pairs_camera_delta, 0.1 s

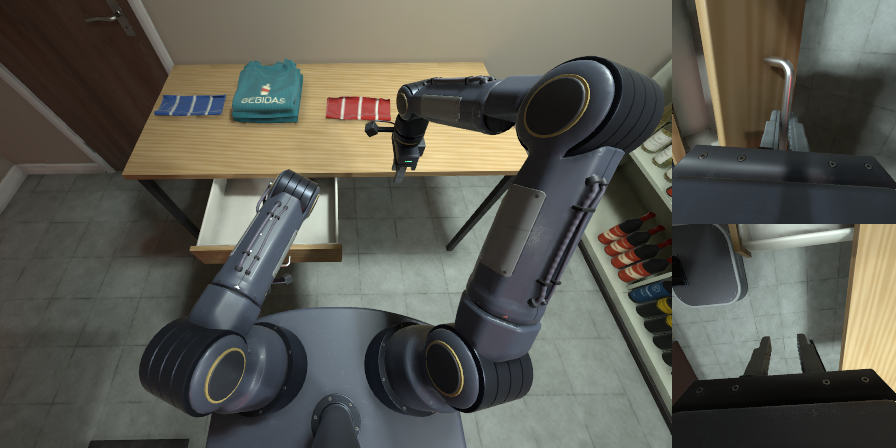R 166 -140 747, 0 50 87, 0 -87 50, 33. L -228 140 941, -1 -20 98, 1 98 20, 10. Base. Head 0 60. Camera 1592, 0 -49 -87

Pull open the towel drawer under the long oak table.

R: position x=+0 y=+0 z=-1 | L: position x=-1 y=+17 z=-9 rotation rx=-1.1 ry=-0.2 rz=+0.2 grip=-9 | base forward=+0 left=+0 turn_left=+0.0 | head pan=+0.1 tilt=+0.0
